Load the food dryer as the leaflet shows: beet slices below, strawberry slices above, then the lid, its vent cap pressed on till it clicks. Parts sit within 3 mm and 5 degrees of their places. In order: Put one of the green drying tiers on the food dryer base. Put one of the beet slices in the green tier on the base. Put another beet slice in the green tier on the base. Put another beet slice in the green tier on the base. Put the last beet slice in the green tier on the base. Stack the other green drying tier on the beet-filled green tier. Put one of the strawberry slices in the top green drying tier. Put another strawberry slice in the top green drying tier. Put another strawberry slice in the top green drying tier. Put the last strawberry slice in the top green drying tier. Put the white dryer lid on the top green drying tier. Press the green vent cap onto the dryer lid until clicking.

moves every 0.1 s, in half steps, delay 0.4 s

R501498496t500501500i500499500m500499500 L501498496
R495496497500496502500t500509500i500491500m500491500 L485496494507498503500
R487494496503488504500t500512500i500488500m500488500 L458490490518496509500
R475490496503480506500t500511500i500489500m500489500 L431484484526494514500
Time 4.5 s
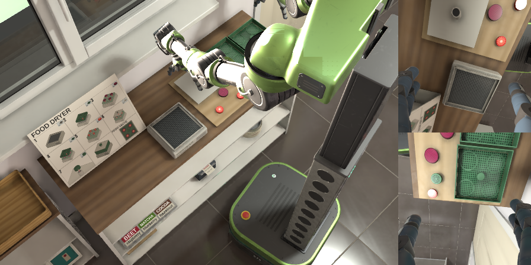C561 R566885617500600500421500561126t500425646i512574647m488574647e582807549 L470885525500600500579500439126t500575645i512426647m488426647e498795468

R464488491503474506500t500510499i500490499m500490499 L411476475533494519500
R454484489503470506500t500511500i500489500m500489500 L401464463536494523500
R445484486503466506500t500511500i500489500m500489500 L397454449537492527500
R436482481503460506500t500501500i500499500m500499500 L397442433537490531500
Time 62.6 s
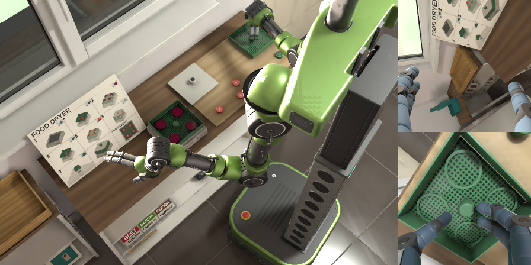C561 R549925618500600500495500400036t500473645i512526646m488526646e587854525 L417862415419554521549583474126t500575645i512426647m488426647e529860409

hold
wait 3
R502508500
R502518498
R502530498
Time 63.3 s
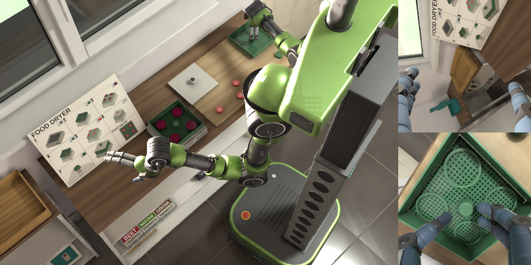C561 R548925618500600500495500400036t500473645i512526646m488526646e587855525 L417862415419554521549583474126t500575645i512426647m488426647e529860409

R502534498
R502532498
R502524498t500504500i500497500m500497500
R502516500t500511500i500489500m500489500
Rt500511500i500489500m500489500
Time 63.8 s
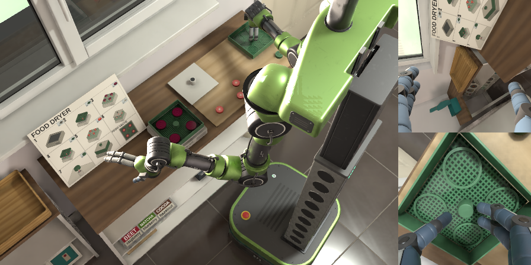C561 R548927618500600500495500400036t500473645i512526646m488526646e587854525 L417862415419554521549583474126t500575645i512426647m488426647e529860409

Rt500502500i500498500m500498500
Rt500505498i500497499m500497499
Rt500509496i500493497m500493497
Rt500511495i500491497m500491497
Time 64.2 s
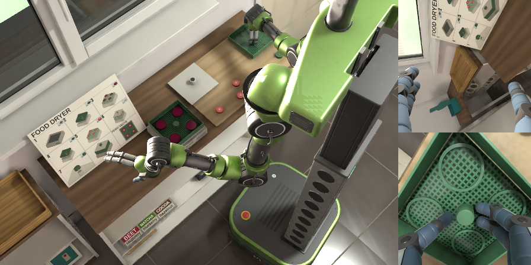C561 R548932618500600500495500400029t500477645i512523646m488523646e586854526 L417862415419554521549583474126t500575645i512426647m488426647e529860409

Rt500511496i500491497m500491497
R500496498
R499484494
R495472491
R482458474
R467450455
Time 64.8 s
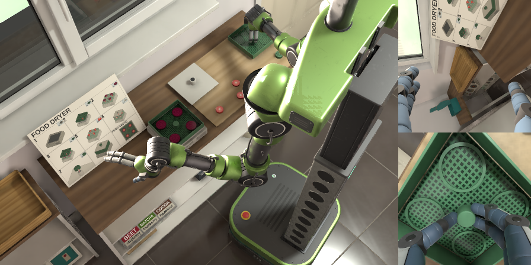C561 R548933618500600500495500400018t500483644i512517646m488518646e586854527 L417862415419554521549583474126t500575645i512426647m488426647e529860409

R449448429
R433448407
R423454393
R415458384
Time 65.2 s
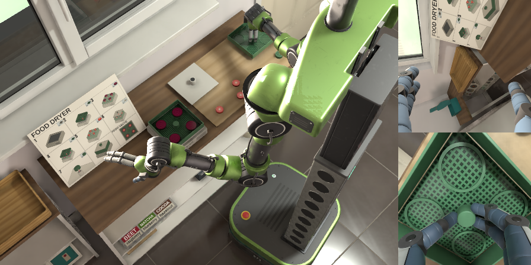C561 R547930617500600500495500400018t500483644i512517646m488518646e587854525 L417862415419554521549583474126t500575645i512426647m488426647e529860409

R413462380
R410466376
R410470376
R408472375
